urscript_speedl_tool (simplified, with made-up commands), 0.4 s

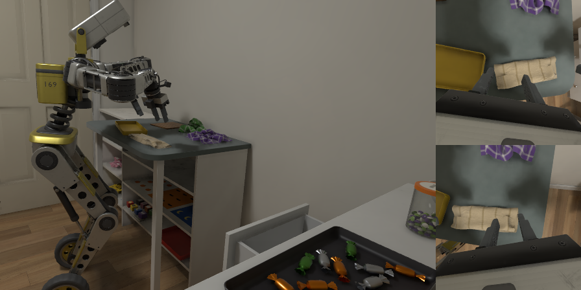R -240 209 1334, 24 89 38, 86 -1 -52, 40. L -376 210 1480, 44 89 14, 40 -5 -91, 60. Base. Camera 1142, 2 23 97, 100 -7 0

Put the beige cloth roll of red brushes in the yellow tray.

right: speedl(in_tool([0.006, 0.032, -0.018, 0.06, -0.24, -0.42]), a=5)
right: rq_move(162)
left: speedl(in_tool([0.014, -0.017, -0.015, -0.04, -0.24, 0.52]), a=5)
left: rq_move(95)
set_base([0.000, 0.000, 0.000])
